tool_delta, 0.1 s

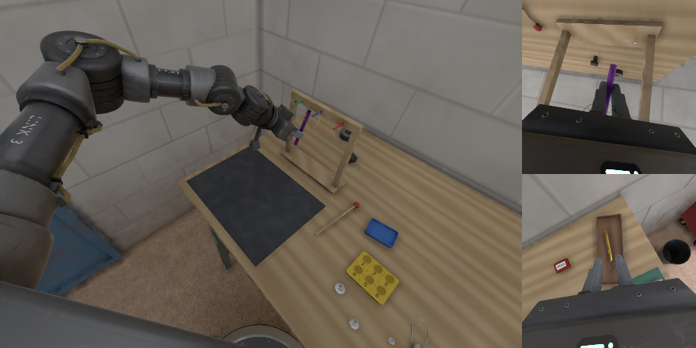R 904 428 -135, 53 81 25, 43 0 -90, 24. L 113 432 546, 69 65 32, -42 0 91, 11. Camera 597, 0 75 66, 100 0 0

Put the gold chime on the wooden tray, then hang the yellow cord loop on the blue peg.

R500500500 L515493526507484504489
